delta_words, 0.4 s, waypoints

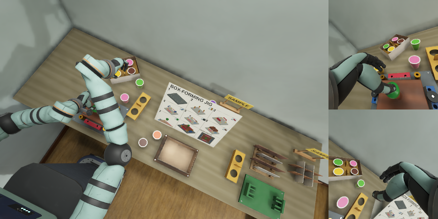R -124 634 363, 3 100 4, 57 -5 82, 34, tips 12 16 104, 18 62 105, 3 63 105. L -259 789 278, 31 95 3, 10 0 -99, 49, tips 13 -9 104, 18 -70 106, 3 -70 106. Base. Camera 964, 10 95 30, 99 -11 0

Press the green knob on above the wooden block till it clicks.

R right 6 up 7 away 12 tipaway 0 open 1t500499500m500500500 L right 23 up 45 away 47 tipaway 0 close 1t500501500i500500500 B500500500
